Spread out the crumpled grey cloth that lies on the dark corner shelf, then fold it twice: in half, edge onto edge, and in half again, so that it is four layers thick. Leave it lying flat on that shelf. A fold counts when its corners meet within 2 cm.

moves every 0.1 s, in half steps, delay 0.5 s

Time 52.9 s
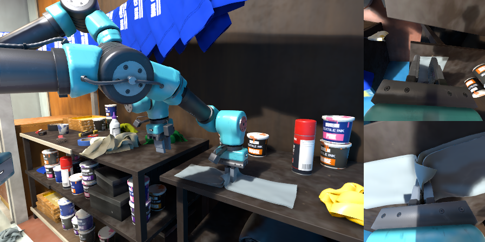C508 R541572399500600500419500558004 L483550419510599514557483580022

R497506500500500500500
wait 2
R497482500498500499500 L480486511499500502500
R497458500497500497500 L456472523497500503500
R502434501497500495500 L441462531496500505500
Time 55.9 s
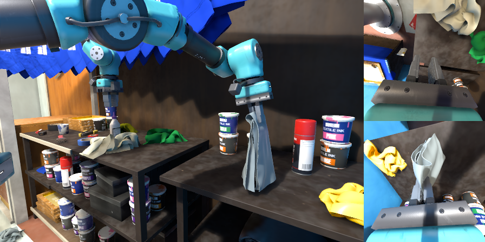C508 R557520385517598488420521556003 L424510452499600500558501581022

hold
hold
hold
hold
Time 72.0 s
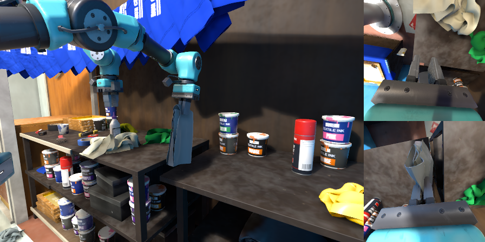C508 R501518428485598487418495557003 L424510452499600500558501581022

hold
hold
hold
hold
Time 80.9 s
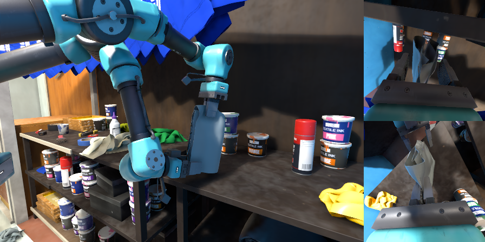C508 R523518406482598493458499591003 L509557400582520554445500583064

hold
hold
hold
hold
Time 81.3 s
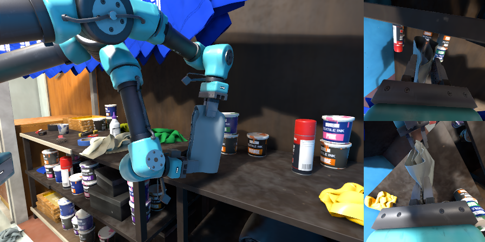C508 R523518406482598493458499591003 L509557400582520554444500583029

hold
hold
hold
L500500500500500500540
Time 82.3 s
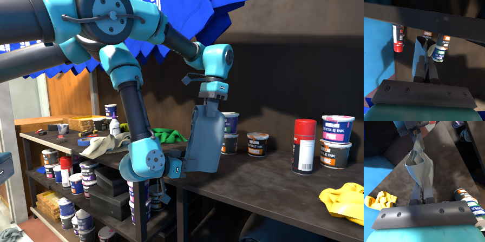C508 R523518406482598493458499591003 L509557400582520554444500583007

hold
hold
hold
hold
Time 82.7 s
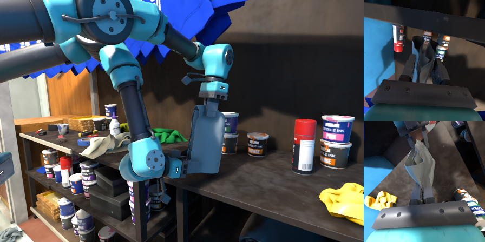C508 R523518406482598493458499591003 L509557400582520554444500583043

hold
L503500503
L509502505
L515504510
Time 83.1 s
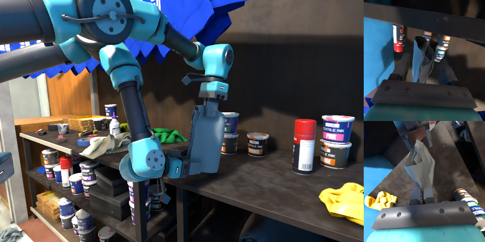C508 R523518406482598493458499591003 L509557400582520554444500583062

L520506514
L521506513
L521506513
L515504510
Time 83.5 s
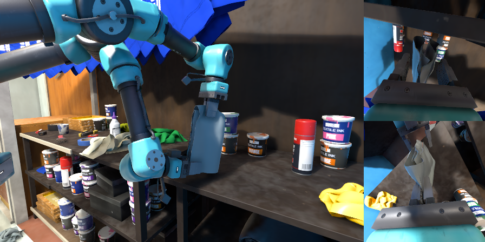C508 R523518406482598493458499591003 L509557400582520554444500583062

L506502505
hold
hold
hold
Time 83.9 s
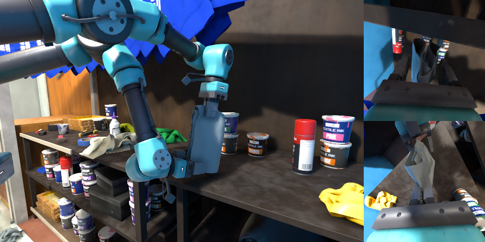C508 R523518406482598493458499591003 L513558403582520554444500583062

hold
hold
L500502500500500500460
L500502500500500500460
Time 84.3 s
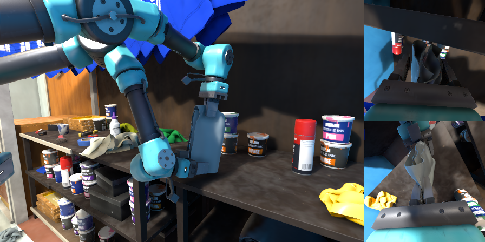C508 R523518406482598493458499591003 L515559404582520554444500583062

L500500500500500500460
L500498500500500500460
L500498500500500500460
hold
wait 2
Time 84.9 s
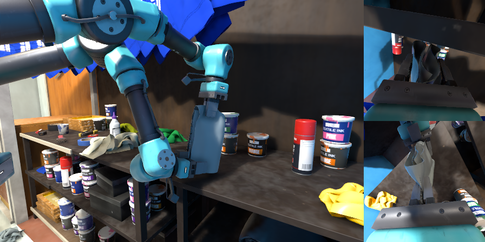C508 R523518406482598493458499591003 L515559404582520554444500583045

hold
hold
hold
hold
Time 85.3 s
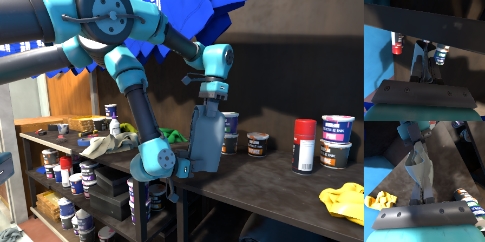C508 R523518406482598493458499591003 L515559404582520554444500583011

hold
hold
L500500500500500500540
hold
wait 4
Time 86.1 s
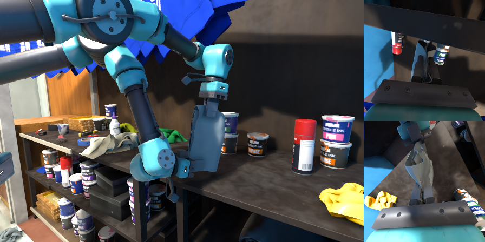C508 R523518406482598493458499591003 L515559404582520554445500583009

hold
hold
L494500495
L478498486500504500500
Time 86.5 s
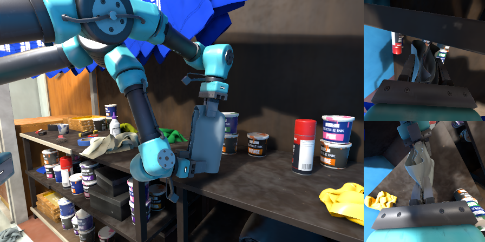C508 R523518406482598493458499591003 L515559404582520554445500583045

L464496477500506500500
L454496471500508500500
L449496467500508500500
L445496469500508500500
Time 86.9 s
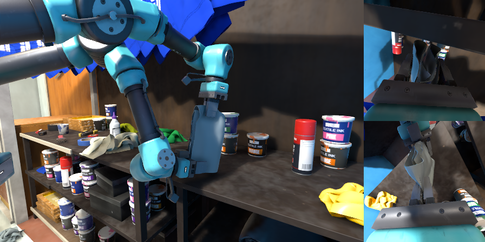C508 R523518406482598493458499591003 L515559404582519554445500583049

L448498481
L455502506500492500500
L469506521500484500500
L484504515502488501500
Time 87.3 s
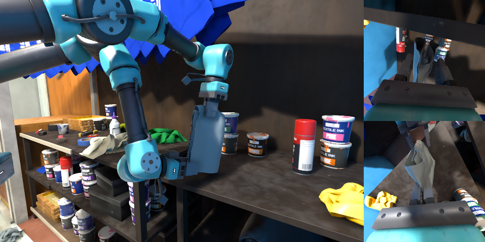C508 R523518406482598493458499591003 L507558399584520550449500586049

hold
L500500500500500500500
hold
hold
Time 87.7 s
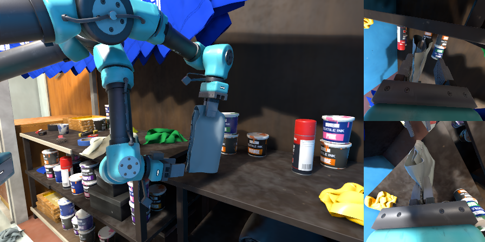C508 R523518406482598493458499591003 L496558397583520551447501585049

L503500500500500500483
L506500502
L509502505
L515504507
L519504508
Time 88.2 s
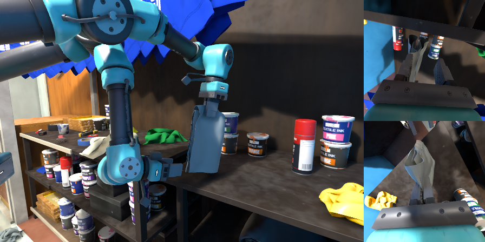C508 R523518406482598493458499591003 L495558398582520554445500583049

L519504511
L518506513
L518506513
L517504514
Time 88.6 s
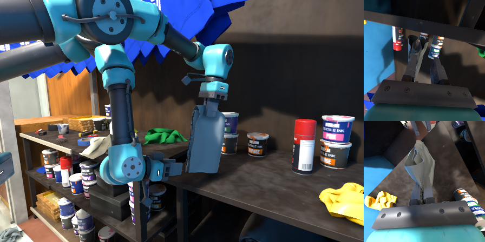C508 R523518406482598493458499591003 L496559399582520554445500583032

L517504514
L514504515
L511504515
L509504511
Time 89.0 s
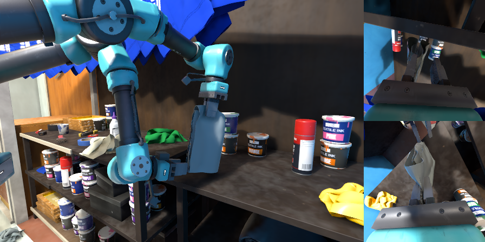C508 R523518406482598493458499591003 L501560401582520554445500583032

L508502507
hold
hold
hold
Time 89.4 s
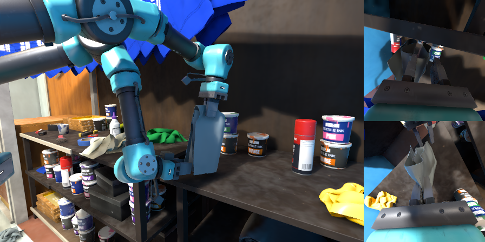C508 R523518406482598493458499591003 L504561405582520554445500583032

hold
hold
hold
hold
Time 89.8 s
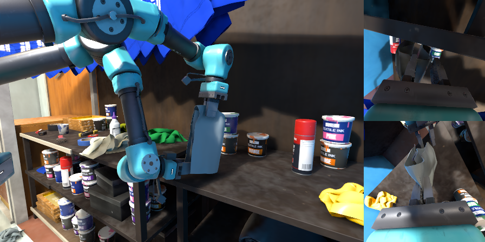C508 R523518406482598493458499591003 L505561406582520554445500583032

hold
hold
L500500500500500500468
L500502503
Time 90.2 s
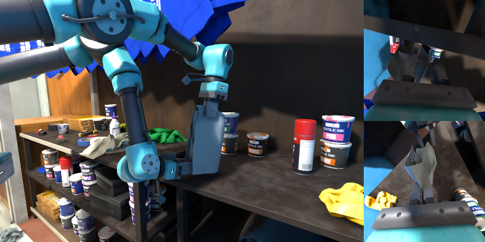C508 R523518406482598493458499591003 L505561406582520554445500583032

hold
L499500504
L499500504
L499500504
L500500503
L500500503
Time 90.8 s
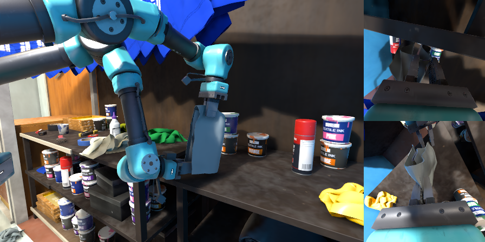C508 R523518406482598493458499591003 L505561406582520554445500583020

hold
hold
hold
hold
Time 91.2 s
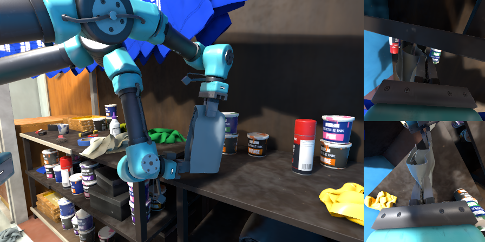C508 R523518406482598493458499591003 L505561407582520554445500583003

hold
hold
hold
R491504508500494497500 L483498496503502503500
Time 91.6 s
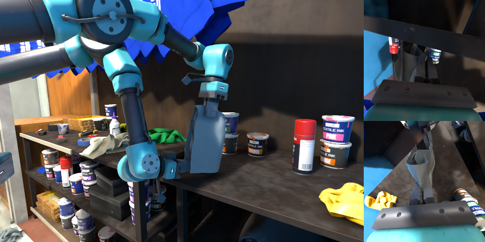C508 R523518406482598493458499591003 L505561407582520554445500583003

R481506516502488494500 L464498493506504505500
R475506520504482493500 L457498495509504505500
R472508521502478491500 L459498496510504506500
R468512525503474490500 L462498501512504508500
R468510525506472490500 L468500507515504507500
R470508522507474492500 L475502510513504509500
R476506519505476494500 L481502510512502508500
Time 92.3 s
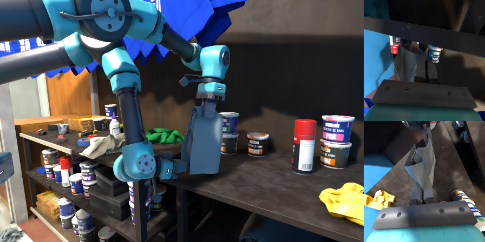C508 R520519408484599493454499589003 L501561407582520553446497584003

R485504511504486495500 L489500507507502504500
R495502503501496498500
hold
hold
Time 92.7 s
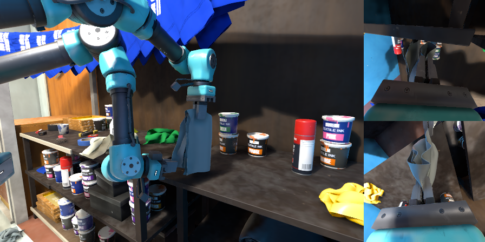C508 R514521413493600494438500578003 L493561407583520553449486585003

hold
hold
hold
hold
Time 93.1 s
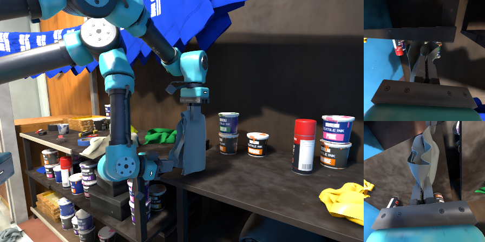C508 R510522416496600496430500571003 L490561408583520553451480585003

hold
hold
hold
R509514492500498500500 L504500498509500508500
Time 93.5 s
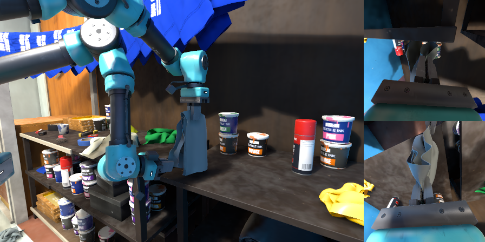C508 R510522416496600496430500571003 L490561408583520553451480585003

R519528487503494500500 L511500496518500516500
R524536484504494501500 L516498493521500521500
R526538482504494501500 L516498493523502522500
R528542479504494501500 L515498495523502522500
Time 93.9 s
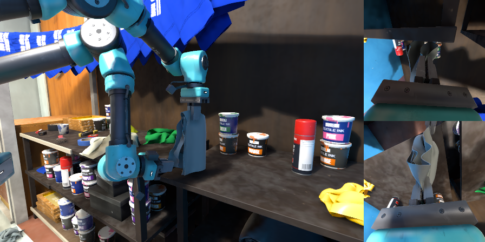C508 R510522416496600496430500571003 L490561408583520553451480585003

R531542476504494501500 L512500495524502524500
R532540478504494501500 L511500493524504524500
R532542478503494500500 L510500495524504524500
R531542476504494498500 L511500496524504524500
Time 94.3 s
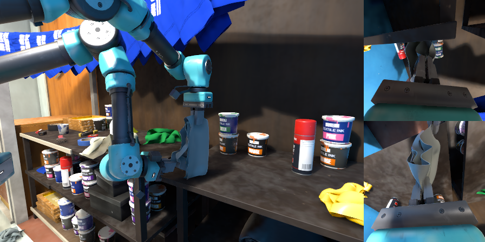C508 R514527414496600498428499569003 L492561407581522555454466582003

R531538476504496498500 L510500495524504524500
R530538478504496498500 L510500495524504524500
R528536479503496500500 L508502497524502524500
R527532481503496500500 L510502495523504522500
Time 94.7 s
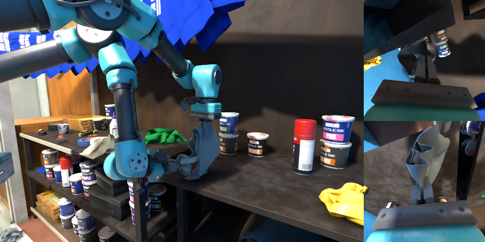C508 R520536409495600501425496566003 L495561406578525558463444574003

R528532482504496498500 L511500493523504522500
R532536478506496500500 L514500493520502523500
R538540472507496501500 L515502492519502524500
R542542470508498499500 L516504490519502524500
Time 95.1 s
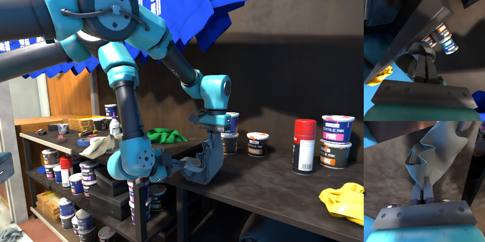C508 R527545404496600503422495563003 L497561405574528561477425562003

R540542471508498499500 L518504489518502526500
R542540470507498501500 L518504489519504527500
R539538470507498501500 L518502489519504527500
R534532476506498500500 L515504492516502521500
